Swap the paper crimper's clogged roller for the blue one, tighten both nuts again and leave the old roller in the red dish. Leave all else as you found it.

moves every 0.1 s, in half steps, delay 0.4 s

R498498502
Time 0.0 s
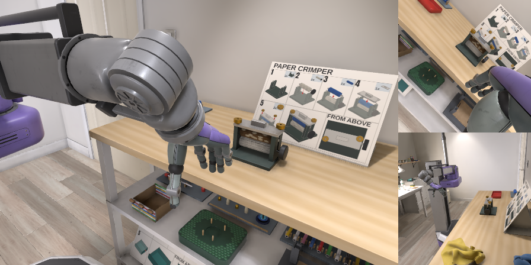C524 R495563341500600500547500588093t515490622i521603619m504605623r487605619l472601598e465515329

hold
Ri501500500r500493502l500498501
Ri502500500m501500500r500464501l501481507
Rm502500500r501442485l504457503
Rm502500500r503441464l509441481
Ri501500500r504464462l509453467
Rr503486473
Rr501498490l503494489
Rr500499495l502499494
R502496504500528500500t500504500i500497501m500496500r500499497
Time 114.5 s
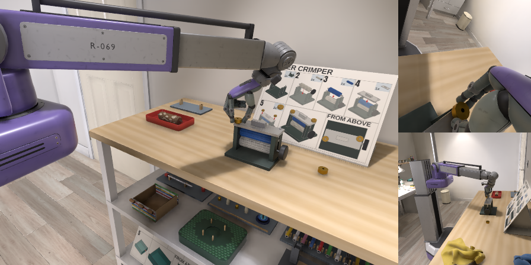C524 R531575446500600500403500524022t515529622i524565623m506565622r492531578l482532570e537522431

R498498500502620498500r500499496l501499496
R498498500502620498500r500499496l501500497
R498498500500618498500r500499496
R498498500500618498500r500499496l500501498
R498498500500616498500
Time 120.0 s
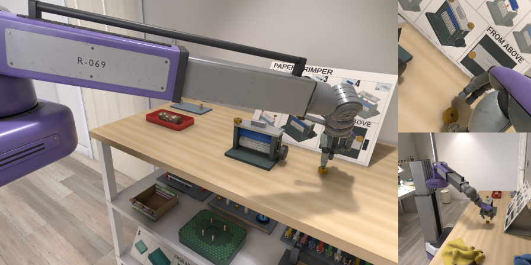C524 R591593411499600500558501581040t515520622i524575623m506575623r491531578l481532570e554538384

Rt500508499i499496500m500497500r500499498l501500499
Rt500500501i500499500m500500501r500500499l500501500
Rt500502500i500499500m500499500
Rt500496500m500501500
Rt500502500i500497500m500497500
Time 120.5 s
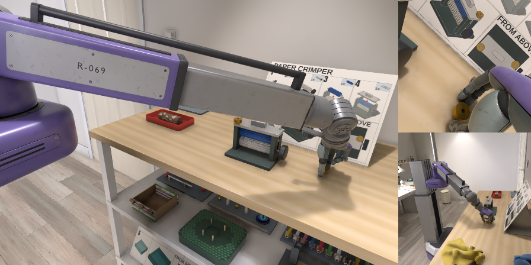C524 R591601412499600500558501581035t515523622i524574623m506573622r491531579l482532571e554545384

Rt500503500i500493500m500496500
Ri500491500m500496500
Rt500504500i500496500m500496500
Rm500496500
Rt500499500m500496500
Rt500505498i500495499m500498499r500500499l501500500
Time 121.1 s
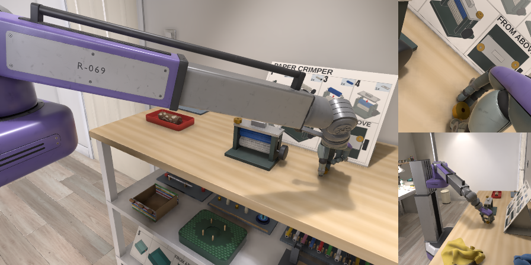C524 R591601412499600500558501581027t515527622i524569623m506569623r491531578l482533570e554545384

Rt501511497i499493499m500496498r500499496l501499497
Rm500497498l502499496
Rt501511497m500496498r500499496
R500488500502494498500i499494499r500499496l502500496
R498466500502484498500i499493499m500495499r500499496l501499496
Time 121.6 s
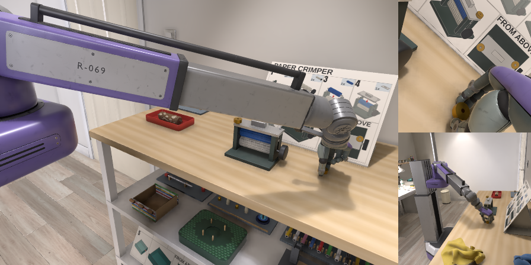C524 R591601412499600500558501581023t515528622i524565623m506566623r491531578l482533570e554545384

R491442505500462500500t501511497r500499496l501499496
R476426515498434500500r500499496l501499496
R460418530500412500500t501513496i499493498m500494498r500499496l501500496
R441416544500402502500t501515495i499492498r500499496
R429416554500400502500r500499496
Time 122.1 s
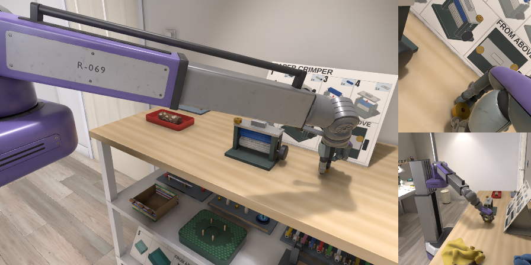C524 R591599412500600500555500584021t515529622i524565623m506566622r492530573l483531564e555543383

R423418557500398502500r500500496l500501498
R423418557500398502500
R425420557501400504500
R434440549499400504500t502514495m500493497r500500497
R451478537498402502500
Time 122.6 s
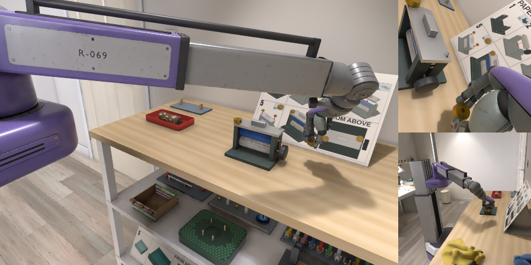C524 R581580420501600500488501599020t515529622i524564623m506565623r492528567l484530558e563526389

R469512524498420502500
R486534512499448504500
R494534503500474502500
R498520498500490502500
R498504498
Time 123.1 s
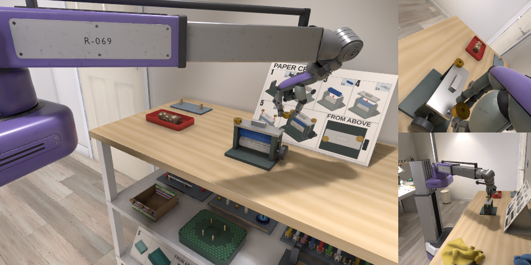C524 R564565432501600500417501556020t515529622i524564623m507565622r492528564l483531556e565513412

hold
hold
R497506496500496498500
R497512494500492498500
R499514496
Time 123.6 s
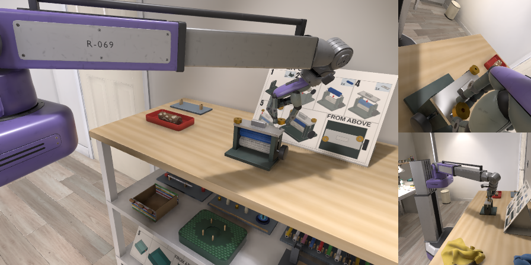C524 R563571434500600500406500533020t515529621i524564623m507565622r492528564l483531556e566519420

R500512498500500500500
R498506498500514500500
R498500498500532500500
R498500498500566500500
R498500498500598500500
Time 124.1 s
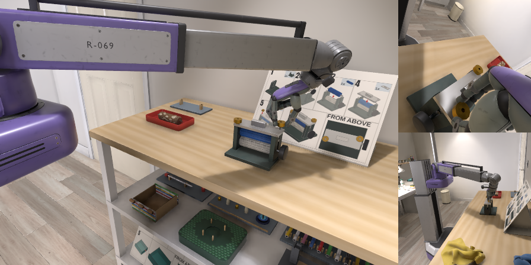C524 R563573433500600500405500530020t515529621i524564623m507565622r492528564l483531556e566521420

R498500498502618498500t503514496
R498498500502620498500
R498498500502622498500
R498500500502624500500
R496500501502622498500
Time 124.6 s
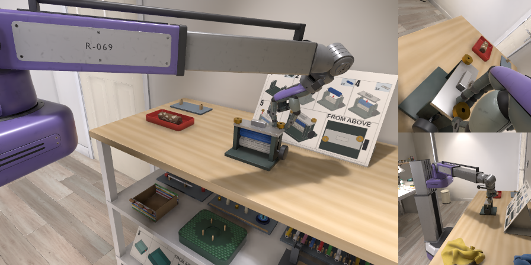C524 R563574433500600499425501566020t515529621i524564623m507565622r492528564l483531556e562522411

R496500501500622498500
R498500500500622498500
R498500500500622498500
R498498500499618496500
R498498500499612496500
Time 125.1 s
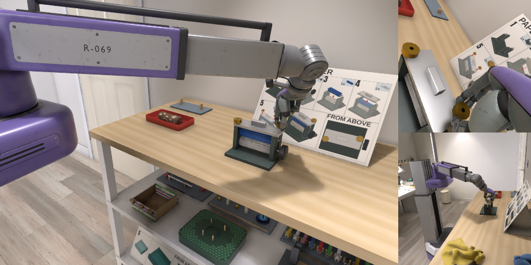C524 R562574433499600499519501598020t515529622i524564623m507565622r492528564l483531556e537521399

R498498500499576494500
R498498500499536496500
hold
R500498500
hold
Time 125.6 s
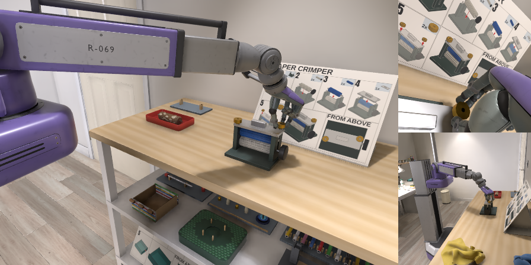C524 R562574433499600500593501537020t516530622i524564623m507566622r492528564l483531556e516521410

Rt502508498i499495499m499496499r500500499
Rt500501500i500499500m500499500r500500499
R500500500t500499500i500501500m500501500r499500500
R506500499i500501500r499500500
R511500507i500501500m500501500r500500499
R517498524t500500499i500502500m500502500r500500499
R527498533t501499499i500504500m500504500r501500500l500500501
